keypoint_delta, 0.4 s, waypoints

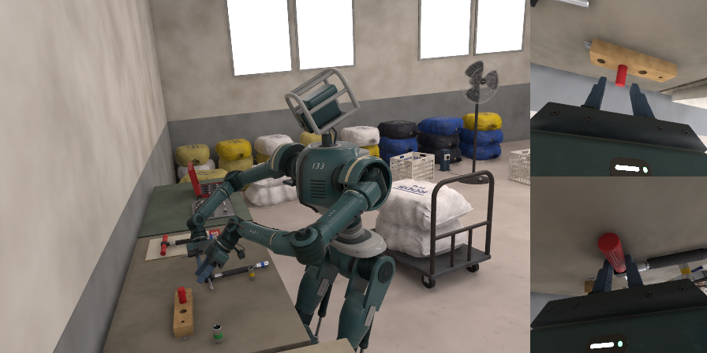R -298 729 1381, 19 80 -58, 95 1 32, 23. L -276 636 1178, -67 72 -18, 26 0 -96, 42. Base. Camera 747, -2 25 97, 100 9 0

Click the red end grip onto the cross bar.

R500504500522500507479500493 L481512485498500502498500502 B500500500
